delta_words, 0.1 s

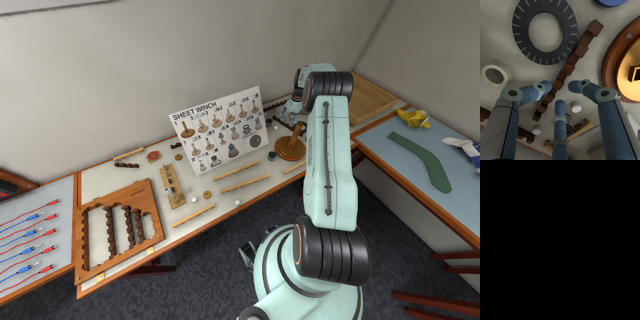R 281 645 694, -1 100 0, -72 -1 -69, 30, tips 0 -23 147, 20 11 147, -20 12 147. Base. Camera 693, 0 83 55, 100 0 0

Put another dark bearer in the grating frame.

R left 2 down 19 near 1 open 1t500500500i500500500m500500500
